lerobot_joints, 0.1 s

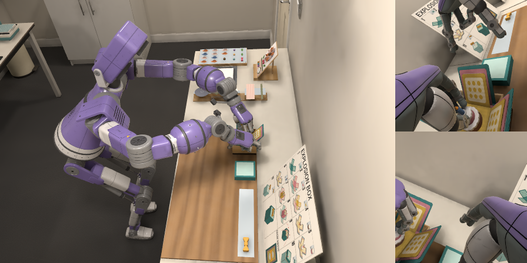R joints -38 130 67 86 87 -47 49, 659 -226 148, 2 25 -97, 100 -8 0, 96, tips 15 -12 123, 23 102 125, 6 106 126, -10 40 66. L joints 113 8 -73 59 75 -56 -3, 665 -93 99, 6 -7 -100, -62 78 -9, 12, tips 15 -37 123, 21 -66 125, 5 -64 124, -10 -40 66. Torso joints 330. Base. Camera 597 -1232 1269, -8 70 -71, 100 2 -10
{"right_j1.pos": -37.7, "right_j2.pos": 130.2, "right_j3.pos": 67.4, "right_j4.pos": 85.8, "right_j5.pos": 86.8, "right_j6.pos": -46.9, "right_j7.pos": 49.4, "right_grip.pos": 100, "right_thumb_x.pos": 14.8, "right_thumb_y.pos": -12.4, "right_thumb_z.pos": 122.9, "right_index_x.pos": 23.4, "right_index_y.pos": 102.1, "right_index_z.pos": 125.5, "right_middle_x.pos": 6.2, "right_middle_y.pos": 105.8, "right_middle_z.pos": 125.5, "right_ring_x.pos": -9.9, "right_ring_y.pos": 40.3, "right_ring_z.pos": 65.7, "left_j1.pos": 113.2, "left_j2.pos": 7.7, "left_j3.pos": -72.9, "left_j4.pos": 59.1, "left_j5.pos": 75.4, "left_j6.pos": -56.3, "left_j7.pos": -3.0, "left_grip.pos": 13, "left_thumb_x.pos": 14.7, "left_thumb_y.pos": -37.2, "left_thumb_z.pos": 123.3, "left_index_x.pos": 20.6, "left_index_y.pos": -65.9, "left_index_z.pos": 125.4, "left_middle_x.pos": 4.5, "left_middle_y.pos": -63.6, "left_middle_z.pos": 124.4, "left_ring_x.pos": -9.8, "left_ring_y.pos": -39.9, "left_ring_z.pos": 66.0, "t1.pos": 330.2, "forward.pos": 0.0, "left.pos": 0.0, "turn_left.pos": 0.0}

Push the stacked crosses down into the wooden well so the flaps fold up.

{"right_j1.pos": -38.0, "right_j2.pos": 130.6, "right_j3.pos": 67.6, "right_j4.pos": 84.8, "right_j5.pos": 87.4, "right_j6.pos": -46.8, "right_j7.pos": 48.7, "right_grip.pos": 100, "right_thumb_x.pos": 15.6, "right_thumb_y.pos": -12.8, "right_thumb_z.pos": 123.2, "right_index_x.pos": 23.7, "right_index_y.pos": 106.0, "right_index_z.pos": 123.9, "right_middle_x.pos": 6.2, "right_middle_y.pos": 106.0, "right_middle_z.pos": 125.5, "right_ring_x.pos": -9.9, "right_ring_y.pos": 40.5, "right_ring_z.pos": 65.4, "left_j1.pos": 111.6, "left_j2.pos": 6.8, "left_j3.pos": -73.4, "left_j4.pos": 56.9, "left_j5.pos": 75.4, "left_j6.pos": -55.5, "left_j7.pos": -4.6, "left_grip.pos": 12, "left_thumb_x.pos": 15.7, "left_thumb_y.pos": -38.2, "left_thumb_z.pos": 124.3, "left_index_x.pos": 20.6, "left_index_y.pos": -65.7, "left_index_z.pos": 125.3, "left_middle_x.pos": 3.6, "left_middle_y.pos": -65.6, "left_middle_z.pos": 126.4, "left_ring_x.pos": -9.8, "left_ring_y.pos": -39.8, "left_ring_z.pos": 65.9, "t1.pos": 329.5, "forward.pos": 0.0, "left.pos": 0.0, "turn_left.pos": 0.0}
